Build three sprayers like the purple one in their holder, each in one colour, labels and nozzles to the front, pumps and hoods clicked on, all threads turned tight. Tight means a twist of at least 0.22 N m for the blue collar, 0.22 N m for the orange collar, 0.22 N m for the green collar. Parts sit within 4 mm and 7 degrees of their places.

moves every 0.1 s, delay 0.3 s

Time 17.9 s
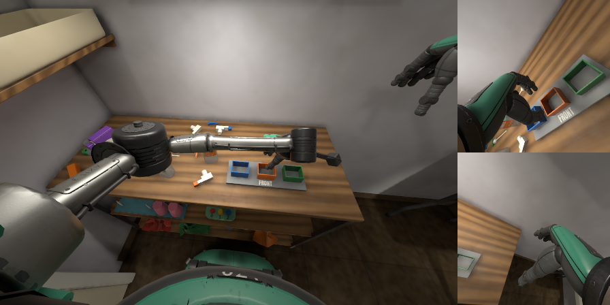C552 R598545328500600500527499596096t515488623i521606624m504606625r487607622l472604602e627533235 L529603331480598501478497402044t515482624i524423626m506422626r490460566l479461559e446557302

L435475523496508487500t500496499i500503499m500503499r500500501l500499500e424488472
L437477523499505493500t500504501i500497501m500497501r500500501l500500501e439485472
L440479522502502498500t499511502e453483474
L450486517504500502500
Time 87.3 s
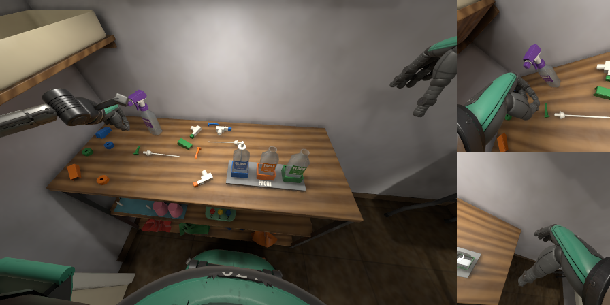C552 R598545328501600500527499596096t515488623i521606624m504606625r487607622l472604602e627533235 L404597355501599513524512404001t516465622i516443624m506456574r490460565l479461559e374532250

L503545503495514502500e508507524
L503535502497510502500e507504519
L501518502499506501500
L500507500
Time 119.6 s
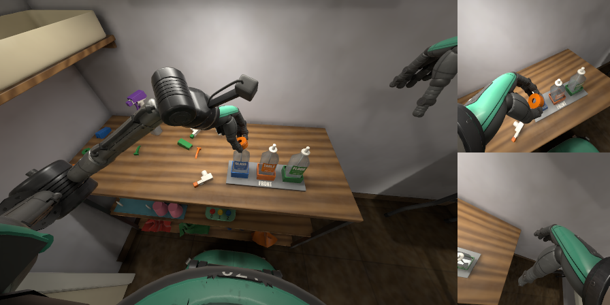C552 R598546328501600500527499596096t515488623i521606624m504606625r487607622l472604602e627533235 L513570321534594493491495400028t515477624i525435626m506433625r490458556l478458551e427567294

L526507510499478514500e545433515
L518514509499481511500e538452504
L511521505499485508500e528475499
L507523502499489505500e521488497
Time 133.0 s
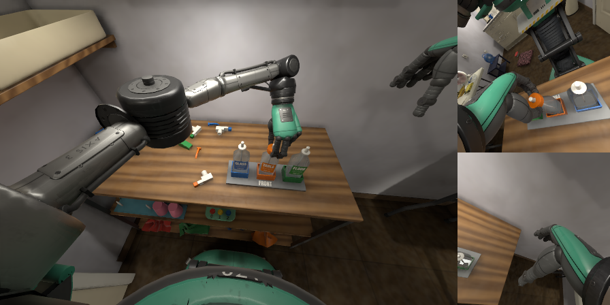C552 R598545328501600500527499596096t515488623i521606624m504606625r487607622l472604602e627533235 L534590328500600499488501599029t515476624i524432625m506431625r490457556l478459551e471537302

hold
Lt500501500i500498500m500498500
Lt500502500i500498500m500498500
Lt500503500i500497500m500497500
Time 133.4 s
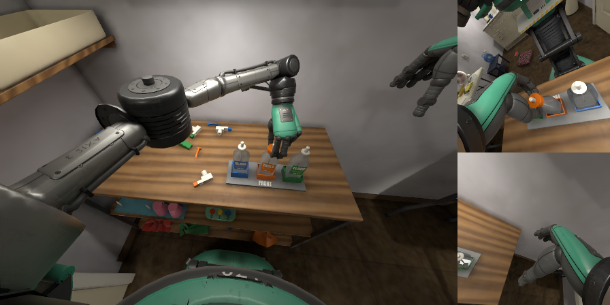C552 R598546328501600500527499596096t515488623i521606624m504606625r487607622l472604602e627533235 L534590328500600500488500599032t515478624i524430625m506430625r490457556l478459551e471537302

Lt500503500i500497500m500497500
Li500497500r500502503l500501502
L500499499r500501503l500502505
Lr500502507
L500500500501487500500r500500504
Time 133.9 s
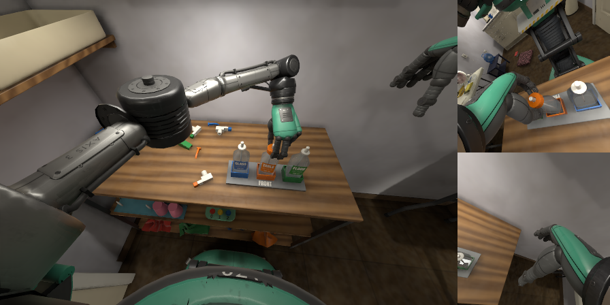C552 R598546328501600500527499596096t515488623i521606624m504606625r487607622l472604602e627533235 L534590328500600500488500599039t515480624i524427625m507426625r490457556l478459552e471537302

L500500500501467500500r500501502l500500502e459501513
L499500501500453500500r500500502
L498499500499448499500l501500502e437500509
L499500499500447499500
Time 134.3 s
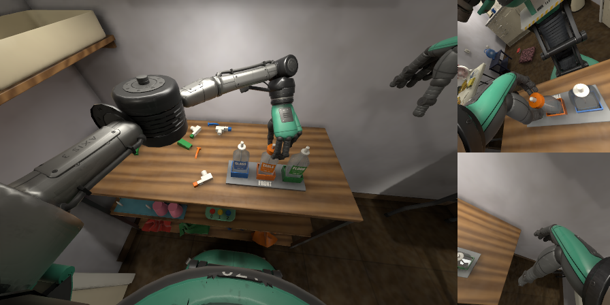C552 R598546328500600500527499596096t515488623i521606624m504606625r487607622l472604602e627533235 L534591328500600501469499595040t515481624i524426625m507426625r490459562l478461556e463537305

L499499499500446499500r500500502l501500502
L500499499500448499500e455484498
L500499499500451499500e467472497
L500499499500455499500r500501501e481463497
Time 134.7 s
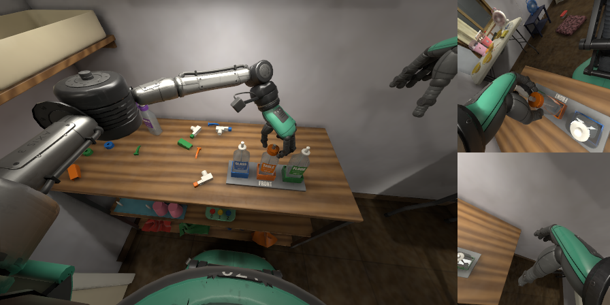C552 R598546328501600500527500596096t515488623i521606624m504606625r487607622l472604602e628533235 L534591328499600501418499557040t515481624i524426625m507426625r490459564l479461558e445537307

L500499500500459499500
L500499500500462499500
L500499499500462499500e501483498
L501500498500460500500e503510502
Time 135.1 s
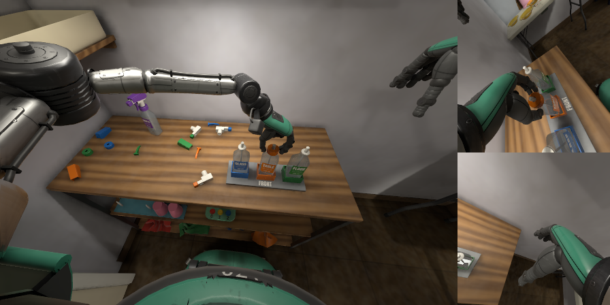C552 R598546328501600500527499596096t515488623i521606624m504606625r487607622l472604602e627533235 L534591328499600501400499494040t515481624i524426625m507426625r490459566l479461559e432527306

L501500500500456500500
L500500501500452500500
L501498501500449500500
L501499500500447500500
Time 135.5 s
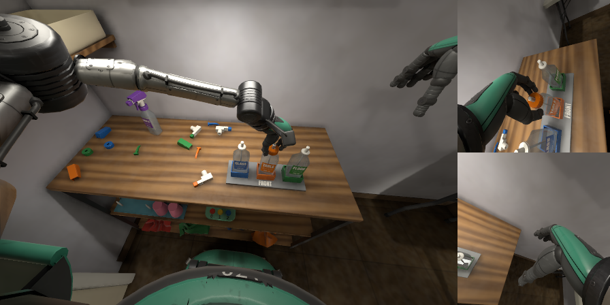C552 R598545328501600500527499596096t515488623i521606624m504606625r487607622l472604602e627533235 L534590328499600501423500436040t515481624i524426625m507426625r490460566l479461559e432522306

L501499500501446501500
L500500500501446501500e549506498
L500500500500450501500t500497500i500503500m500502500e547502495
L499500499500467501500t500495500i500505500m500505500
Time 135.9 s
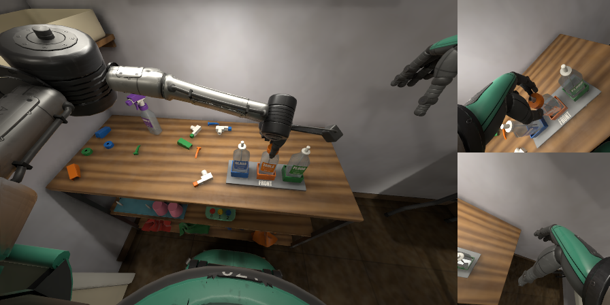C552 R598545328501600500527499596096t515488623i521606624m504606625r487607622l472604602e627533235 L534590328501600501485501401040t515481624i524426625m507426625r490460566l479461559e446524307

Lt500495500
Lt500495500i500505500m500505500
Lt499500500i500505500m499500500
Lt500499500i500501500m500501500
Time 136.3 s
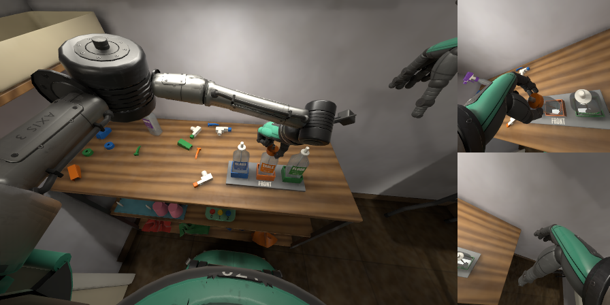C552 R598546328501600500527500596096t515488623i521606624m504606625r487607622l472604602e627533235 L534591328500600501532501405032t515477625i524430625m507430625r490460566l479461559e458526306

Lt500492498i499502499m500503499r500500499l500500499
Lt501485496i499504498m500506498r500500497l500500497
L500500500500503500500t501488497i499504499m500505498
L500500501500520500500t501489498i499506499m500506498r500500497
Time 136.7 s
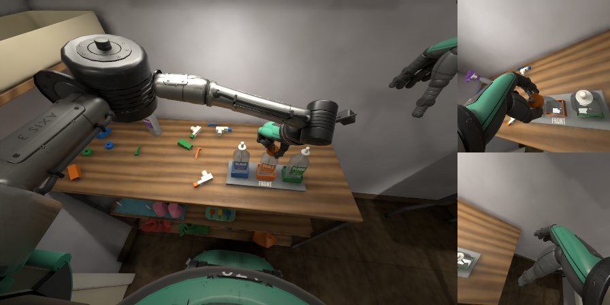C552 R598546328501600500527499596096t515488623i521606624m504606625r487607622l472604602e627533235 L534591328500600501532501405031t515477625i524431625m506431625r490460566l479461559e458526306

L500499501499539500500r500500497l501499498e465491504
L499500500499550500500t500488498i499507499l501499498
L499500499500553499500t500486496m500506498r500500497l501499498e454494501
L499500499500553499500t500484496i499508498m500507498r500500497l500500498
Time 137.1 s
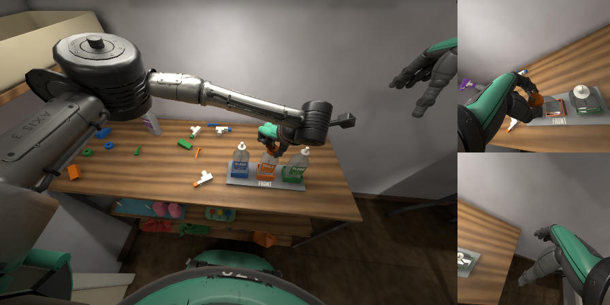C552 R598546328500600500527499596096t515488623i521606624m504606625r487607622l472604602e627533235 L534591328499600501506501400029t516476624i524431625m506431625r490460562l479460556e452524307

L499500499500553500500l500500498e462496496
L500499500500549500500t499485496r500499498l500500498
L500500500500545499500l500499498e481494496
L500500500499542499500
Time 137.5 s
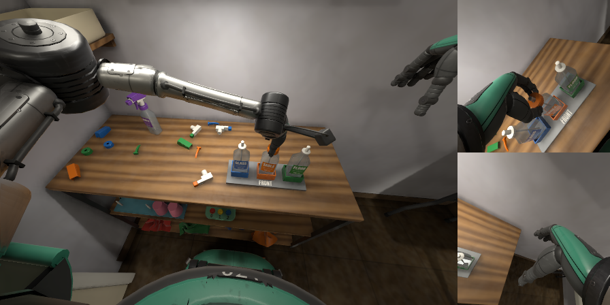C552 R598545328501600500527499596096t515488623i521606624m504606625r487607622l472604602e627533235 L534590328499600501445500417029t516475624i523431625m506431625r491460559l479460554e439522307

L500499501499541499500r499499499
L500499501499540499500
L500499500500542499500e504542502
L500500500500546500500r500499499
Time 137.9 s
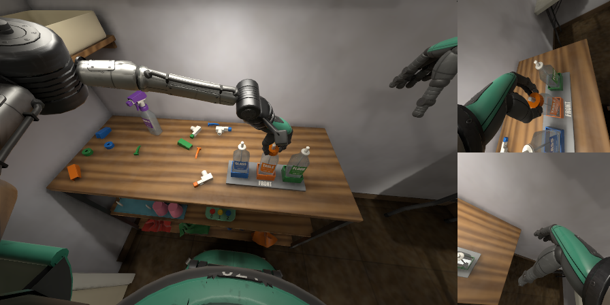C552 R598546328501600500527499596096t515488623i521606624m504606625r487607622l472604602e627533235 L534591328499600501404499472029t516475624i523432625m506431625r490459557l479459551e430523306

L500500500500549500500
L500500500500552500500
L500500500500553500500
L501500500500553500500
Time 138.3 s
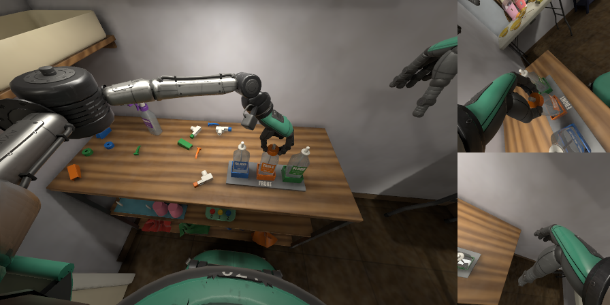C552 R598546328501600500527499596096t515488623i521606624m504606625r487607622l472604602e628533235 L534591328500600500406499534029t516475624i523432625m506431625r490458556l478459551e436537306

L500500500501553500500e561492494
L500500500501553500500
L500499500501541500500
L500499499501521501500
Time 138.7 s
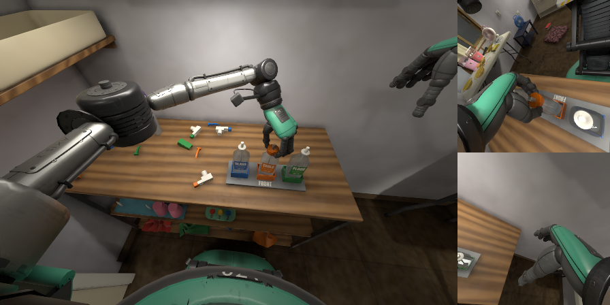C552 R598546328501600500527499596096t515488623i521606624m504606625r487607622l472604602e627533235 L534591328501600499453501588029t516475624i523432625m506431625r490458556l479459551e457540306

hold
hold
hold
hold
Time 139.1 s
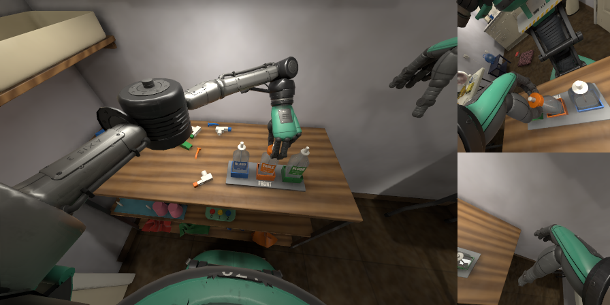C552 R598546328501600500527500596096t515488623i521606624m504606625r487607622l472604602e627533235 L534591328501600499489501599029t516475624i523432625m506431625r490458556l479459551e470538302

Lt499489498i500505499m500505499
Lt500497500i500501500m500501500
Lt500501500i500499500m500499500
Lt500501500i500498500m500499500
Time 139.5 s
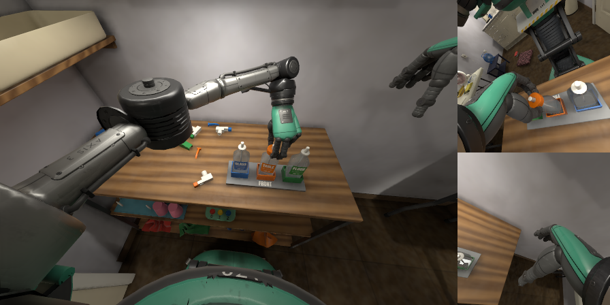C552 R598546328501600500527499596096t515488623i521606624m504606625r487607622l472604602e627533235 L534591328500600500488500599029t516475624i524432625m506431625r490458556l479459551e470538302

Lt500501500i500498500m500498500
Lt500502500i500497500m500497500
Lt500503500i500497500m500496500
hold
Li500498500r500501502l500501502
Lr500503503l501503503
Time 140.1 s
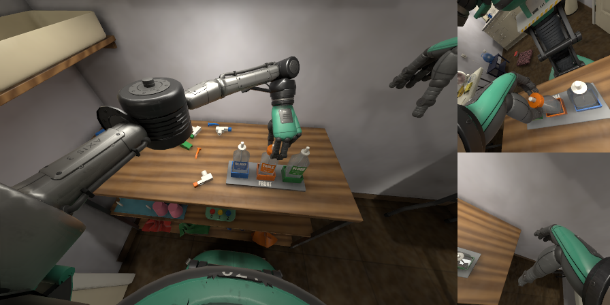C552 R598546328501600500527499596096t515488623i521606624m504606625r487607622l472604602e627533235 L534591328500600500488500599035t516478625i524428625m506428625r490458556l479459551e470538302

L500500500500495500500r500501506l500502505
L500500500500477500500t499500500r500501504e471500510
L499500501500459500500r500500503
R499499500 L498499501500449500500r500500502l501500502
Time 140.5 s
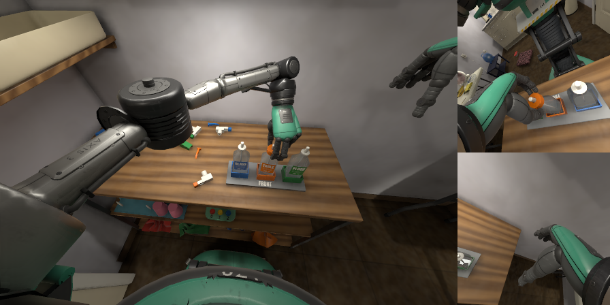C552 R598546328501600500527499596096t515488623i521606624m504606625r487607622l472604602e627533235 L534591328500600500488500599039t516480625i524426625m506426625r490459558l479460553e470538302

L499499500500447499500r500500502e439500507
L500499499500447499500r500500502l501500502
L500499499500447499500r500500502l500500502
L500499499500450499500r500500502e460482497
